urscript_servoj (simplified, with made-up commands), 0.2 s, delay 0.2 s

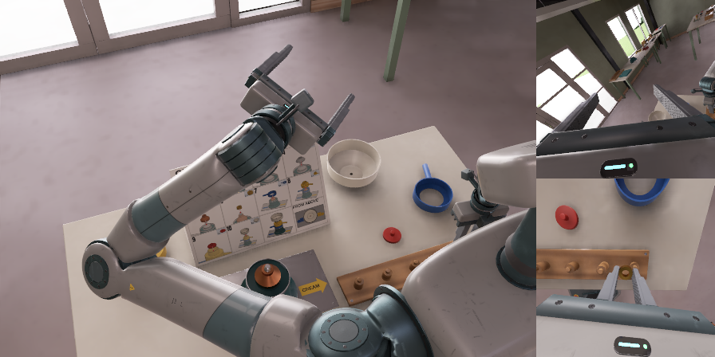R joints 33 68 -75 120 52 -68 -108, 372 -384 875, 0 0 -100, -26 -97 0, 30. L joints 69 35 -26 144 -115 78 16, 506 51 1521, 61 -77 -21, -76 -49 -41, 128. Torso joints 917. Camera -117 435 2130, 58 -26 -77, -43 -90 -2
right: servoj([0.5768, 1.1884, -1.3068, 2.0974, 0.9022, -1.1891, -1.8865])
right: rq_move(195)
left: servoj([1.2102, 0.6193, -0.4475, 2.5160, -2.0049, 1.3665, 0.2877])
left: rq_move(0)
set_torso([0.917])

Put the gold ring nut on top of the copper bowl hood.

right: servoj([0.7121, 0.9883, -1.3241, 2.2021, 0.9190, -1.4491, -1.9560])
right: rq_move(215)
